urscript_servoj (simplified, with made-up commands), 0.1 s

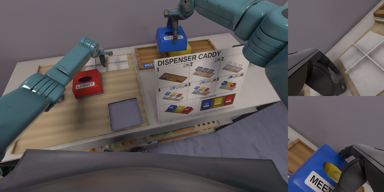R joints 94 10 -94 42 73 -54 32, 710 -116 206, 0 0 -100, 99 12 0, 96, tips 15 -23 117, 22 115 119, 4 115 121. L joints 58 18 -42 46 21 -54 36, 677 279 26, 0 0 -100, -97 -25 0, 16, tips 15 -25 124, 15 -68 126, 6 -43 75. Torso joints 346. Base. Camera 122 3 566, 51 2 -86, 4 -100 0
right: servoj([1.6469, 0.1772, -1.6383, 0.7364, 1.2820, -0.9366, 0.5595])
right: rq_move(0)
right: set_thumb([0.015, -0.023, 0.117])
right: set_index([0.022, 0.115, 0.119])
right: set_middle([0.004, 0.115, 0.121])
left: servoj([1.0121, 0.3132, -0.7370, 0.7951, 0.3742, -0.9420, 0.6302])
left: rq_move(212)
left: set_thumb([0.015, -0.025, 0.124])
left: set_index([0.015, -0.068, 0.126])
left: set_middle([0.006, -0.043, 0.075])
set_torso([0.346])
set_base([0.000, 0.000, 0.0000])

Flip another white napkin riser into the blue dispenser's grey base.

right: servoj([1.6473, 0.1778, -1.6382, 0.7376, 1.2820, -0.9372, 0.5602])
right: set_thumb([0.014, -0.019, 0.118])
right: set_index([0.021, 0.106, 0.123])
right: set_middle([0.005, 0.110, 0.121])
left: servoj([1.0112, 0.3155, -0.7364, 0.8013, 0.3738, -0.9456, 0.6317])
left: rq_move(225)
left: set_thumb([0.015, -0.029, 0.125])
left: set_index([0.015, -0.062, 0.126])
